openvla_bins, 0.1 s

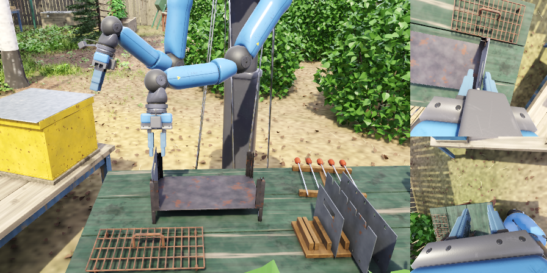R -398 -180 1288, -29 95 12, -9 -15 98, 40. L -151 50 1113, 1 100 6, -100 1 -5, 26. Base. Camera 687, 1 -92 -40

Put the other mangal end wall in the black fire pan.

128 128 128 128 128 128 109 147 129 122 128 128 128 86 128 128 128
